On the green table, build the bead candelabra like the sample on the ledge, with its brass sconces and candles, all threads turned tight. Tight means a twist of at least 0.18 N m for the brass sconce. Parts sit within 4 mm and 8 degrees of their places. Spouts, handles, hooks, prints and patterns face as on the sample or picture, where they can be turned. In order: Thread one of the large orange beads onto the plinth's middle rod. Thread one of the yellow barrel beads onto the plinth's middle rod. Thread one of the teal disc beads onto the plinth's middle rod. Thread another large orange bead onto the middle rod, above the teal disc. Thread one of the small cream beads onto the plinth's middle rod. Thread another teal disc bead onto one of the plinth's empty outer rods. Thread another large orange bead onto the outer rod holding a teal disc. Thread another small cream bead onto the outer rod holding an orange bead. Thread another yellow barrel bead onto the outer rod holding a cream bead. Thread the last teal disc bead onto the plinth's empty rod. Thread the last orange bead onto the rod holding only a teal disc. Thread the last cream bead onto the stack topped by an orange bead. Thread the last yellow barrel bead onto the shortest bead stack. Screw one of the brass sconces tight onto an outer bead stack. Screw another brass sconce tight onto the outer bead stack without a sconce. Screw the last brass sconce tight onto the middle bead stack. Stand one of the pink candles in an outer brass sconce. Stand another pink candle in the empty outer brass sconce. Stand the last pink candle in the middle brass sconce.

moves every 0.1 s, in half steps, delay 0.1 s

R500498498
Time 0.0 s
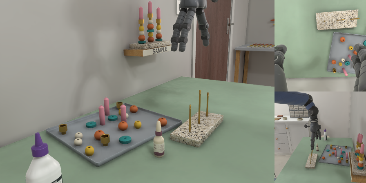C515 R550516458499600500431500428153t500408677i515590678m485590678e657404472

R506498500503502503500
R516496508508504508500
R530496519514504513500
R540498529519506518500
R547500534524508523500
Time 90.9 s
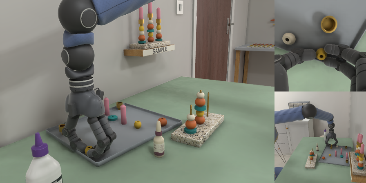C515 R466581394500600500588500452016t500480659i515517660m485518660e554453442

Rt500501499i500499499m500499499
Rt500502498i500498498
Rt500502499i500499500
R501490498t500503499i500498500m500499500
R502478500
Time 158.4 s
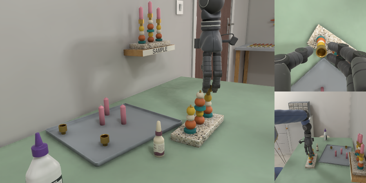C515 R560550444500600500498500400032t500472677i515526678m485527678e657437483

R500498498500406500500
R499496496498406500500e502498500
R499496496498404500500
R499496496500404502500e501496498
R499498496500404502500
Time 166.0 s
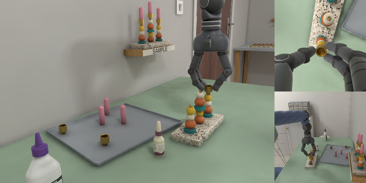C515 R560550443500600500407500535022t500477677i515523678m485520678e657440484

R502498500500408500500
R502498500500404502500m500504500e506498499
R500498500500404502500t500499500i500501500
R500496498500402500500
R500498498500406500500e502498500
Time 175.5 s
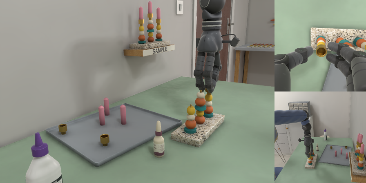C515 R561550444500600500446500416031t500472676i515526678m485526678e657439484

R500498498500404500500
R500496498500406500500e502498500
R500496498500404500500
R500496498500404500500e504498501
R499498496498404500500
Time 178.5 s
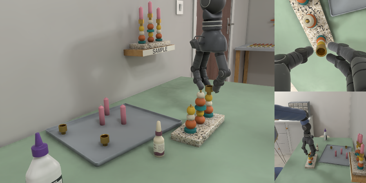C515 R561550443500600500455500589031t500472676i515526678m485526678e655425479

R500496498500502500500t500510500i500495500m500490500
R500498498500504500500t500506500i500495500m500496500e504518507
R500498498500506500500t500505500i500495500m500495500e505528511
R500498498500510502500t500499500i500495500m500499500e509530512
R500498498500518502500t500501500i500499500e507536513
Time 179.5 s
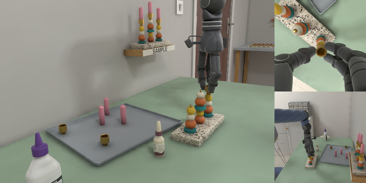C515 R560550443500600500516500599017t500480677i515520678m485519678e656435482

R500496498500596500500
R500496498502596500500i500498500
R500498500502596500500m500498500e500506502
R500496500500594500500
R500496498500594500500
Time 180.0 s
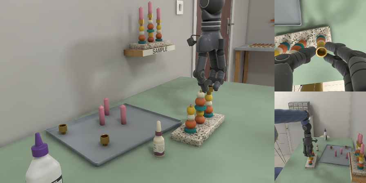C515 R560550443500600500582500557017t500480677i515519678m485519678e656436482

R500498498500594500500e503510503
R500498498500596500500
R501496498502594500500e503508503
R502496500501596498500
R502496500500596500500e504508501
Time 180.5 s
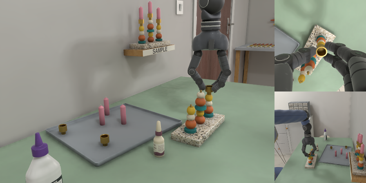C515 R560550443500600500593500464017t500480677i515520678m485519678e656438483

R502498500500596500500
R501496498500596500500
R501498498502596500500e503510503
R501498498502594500500
R501496498500594500500e504506501
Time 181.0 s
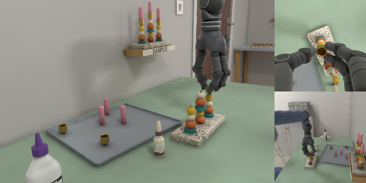C515 R560550444500600500538500407017t500480677i515519678m485519678e657439484

R501496498500594500500
R501496498500596500500
R501498498500596500500e507510502
R501496498502596500500
R501496496502594500500
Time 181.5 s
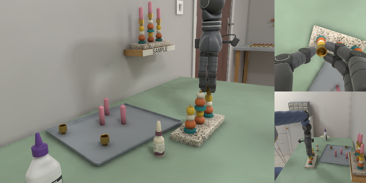C515 R561550444500600500444500417017t500480677i515519678m485519678e657441484

R501498496500592500500e504504501
R503498497500592500500e505490497
R503496495500594500500
R501496496500594500500e500506500
R499498496500596498500
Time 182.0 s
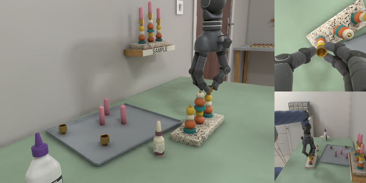C515 R561550443500600500402500481017t500480677i515519678m485520679e658440484

R499496496500594500500e502506501
R499496496502584500500
R501496496502572500500
R501498498500546500500
hold
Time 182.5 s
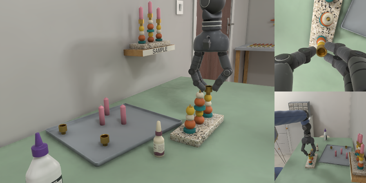C515 R561550443500600500416500554017t500480677i515519678m485520678e657440484

hold
hold
R501498498500496500500t500501500i500499500m500499500
R500498498500492500500t500501500i500499500m500499500
R500498498500484500500t500499500i500501500m500501500
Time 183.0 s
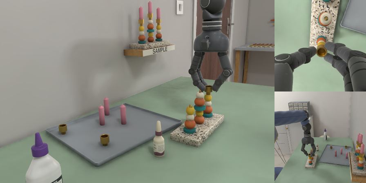C515 R561550443500600500417500555017t500480677i515519678m485520678e657441484

R500498500500470500500t500497500i500503500m500503500e504496499
R500498500500442500500t500496500i500505500m500505500
R500496500500416500500t500493500i500507500m500507500
R500496500500406502500t500495500i500505500m500505500e504500499
R500496500500404502500
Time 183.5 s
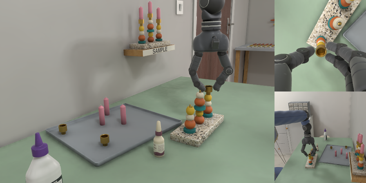C515 R560550444500600500400500499030t500473677i515525678m485526679e657440484

R500496498500404500500e500498500
R500498498500406500500
R500496498500404500500e502498500
R500496500500404500500
R500496498500404500500e502496500
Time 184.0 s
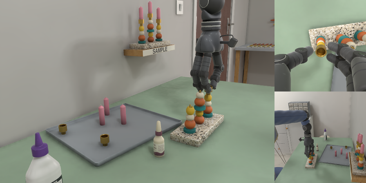C515 R560550444500600500432500426032t500472677i515526678m485527679e657439484

R500498498498406500500
R500498498498404500500e502498500
R500498498500404500500
R500496498500406502500e500496498
R500496498500406502500
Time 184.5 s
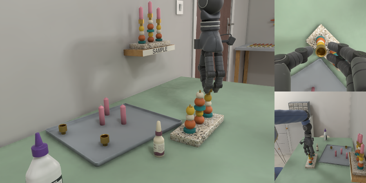C515 R560550444500600500515500401032t500472677i515526678m485527679e656437483

R500496498500414500500
R499498496500430500500e500498500
R499498496500460500500
R501496498500486500500
hold
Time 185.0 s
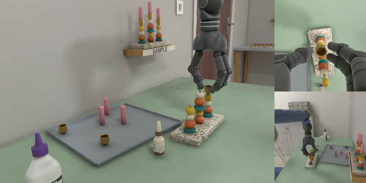C515 R560550444501600500569499427032t500472677i515526678m485527679e656436483

hold
Rt500505500i500496500m500495500
Rt500506500i500495500m500494500
R499496496i500495500m500494500
Rt500506500i500495500m500494500
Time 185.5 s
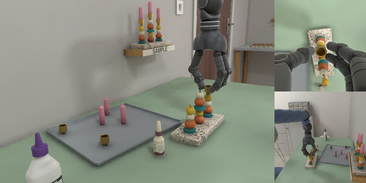C515 R560550444500600500569499427024t500477677i515523678m485523679e656436483

Rt500506500i500495500m500494500
R501498498t500501500i500495500m500494500
Rt500502499i500499500m500498499
Rt500513495i500492497m500491496
Rt500525489i500484493m500483492
Rt500532484i500477490m500477490
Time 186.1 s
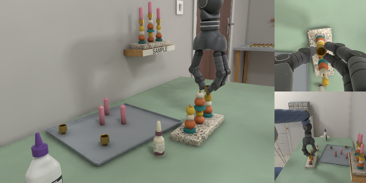C515 R559550444500600500569499427015t500480677i515518678m485517678e656436483

hold
R501500498500502502500i500477490
R501504498500506502500
R501508498500516500500
R501510498502532500500
R501510498502560500500e501510504
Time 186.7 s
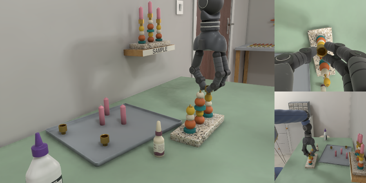C515 R559551444500600500562500421012t500482676i515518677m485515677e656437483

R503508497500584500500e505512503
R503508497500596500500e507514504
R503508497500598500500e505516505
R503508497500598500500e503516503
R503508497502598500500e503512503
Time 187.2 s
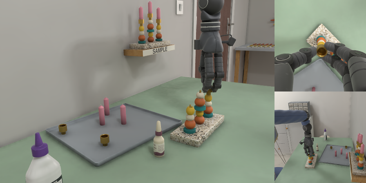C515 R560551444500600500496500400012t500482676i515518677m485515677e656438483

R503508497502598500500e503514503
R501508496500598500500e503518505
R501508496500588500500e503514505
R501508498500552500500
R504508499502518500500
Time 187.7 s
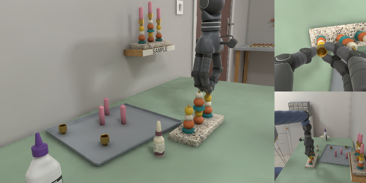C515 R560551443500600500419499442012t500482676i515518677m485515677e657439484

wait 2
R501504498t500526487i500479491m500481492
R501502498t500512495i500490497m500491497
R502500500t500499500i500500501m500501500
R504498499t500498500i500501500m500502500
Rt500497500i500503500m500502500
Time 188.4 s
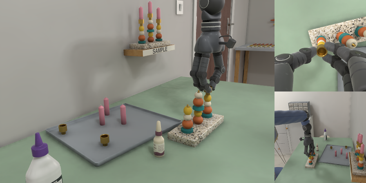C515 R560551443500600500417500444014t500481676i515518678m485517678e657439484

R501498498t500497500i500504500m500503500
Rt500492500i500508500m500509500
Ri500509500m500510500
Ri500505500
Ri500501500m500503500
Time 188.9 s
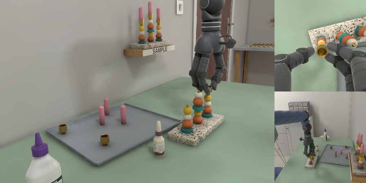C515 R560551444500600500417500445032t500473676i515528678m485526678e657439484

R500482498
R495462497500498500500m500499500
R471452493500486500500
R438456491500470500500e445458485
R412470487500458498500e415452480
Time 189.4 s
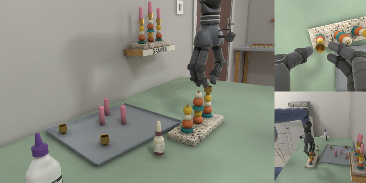C515 R556543443499600500421500439033t500472676i515527678m485527678e651433482

R400486486500452500500e404460477
R398498486500450500500e402472477
R398504486500450502500e401480475
R399510484500452502500e403486475
R400512486499452502500e406492472
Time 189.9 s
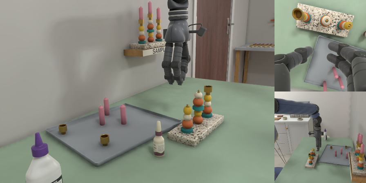C515 R529542440501600500456500410033t500472676i515527678m485527678e623424474

R398514486499450502500e406498470
R400518486500452502500e405500466
R400520486501452504500e407512467
R402520487501452504500e414534476
R402522487501452504500e413536472
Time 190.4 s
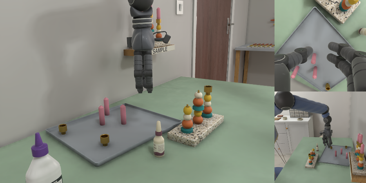C515 R504546437501600500495500400033t500472676i515527678m485527678e602423466

R400524486500452502500e410524461
R402524485500452502500e410518452
R402524487501452504500e416536459
R402526487501452504500e416546459
R404530487500454502500
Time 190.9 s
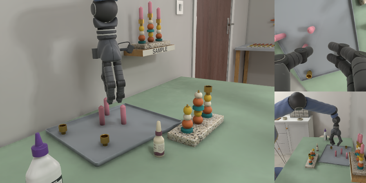C515 R477553433501600500540499408033t500472676i515527678m485527678e577430455

R404530487500454502500
R404530487501454504500e416554445
R404532489501454504500e420558442
R409536490500456502500e420560433
R425530490503464503500e432558443
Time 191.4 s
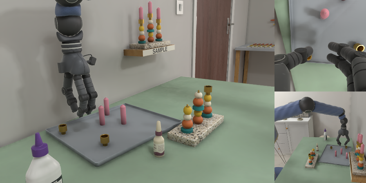C515 R450563430501600499575499434033t500472676i515527678m485527678e554441439

R447528493503474503500e453550458
R472516497501486504500e471532476
R491504498500494502500e489516490
Re495512497
hold
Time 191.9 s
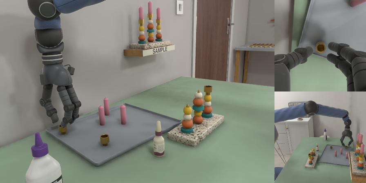C515 R438569428500600499587499451033t500472676i515527678m485527678e544450429

hold
R502506500
R502518500
R502524500
R502524500
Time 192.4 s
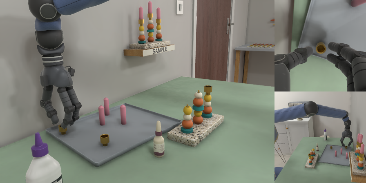C515 R438571429500600500587500451033t500472676i515527678m485527678e544451430

R501518498
R501508498
R501500498
hold
hold
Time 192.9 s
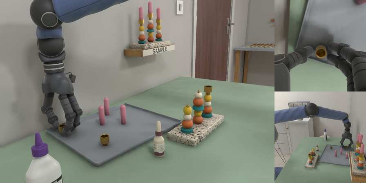C515 R438576429500600500587500451033t500472676i515527678m485527678e543454430

Rt500504500i500496500m500496500
hold
Rt500504500i500495500m500496500
Rt500504500i500495500m500496500
Rt500504500i500496500m500496500
Rt500504500i500495500m500496500
Rt500504500i500495500m500496500
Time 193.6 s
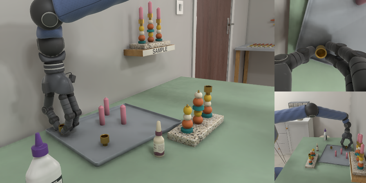C515 R438576429500600500587500451020t500478676i515520678m485521678e543454430

Rt500499500m500496500
Rt500500501i500499500m500500501
Rt500505499i500497499m500498499
Rt500511497i500494498m500495498
Rt500513495i500492497m500492497
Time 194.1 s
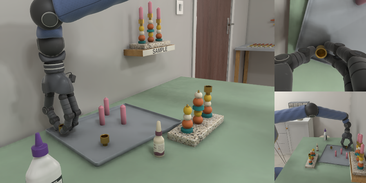C515 R438576429500600500587500451016t500480677i515518678m485519678e543454430

R500496498t500511495m500492497
R501488498t500511496i500490497m500490497
R506474499500498500500
R517452496500490500500t500507498i500492498m500493498
R535438493500480500500
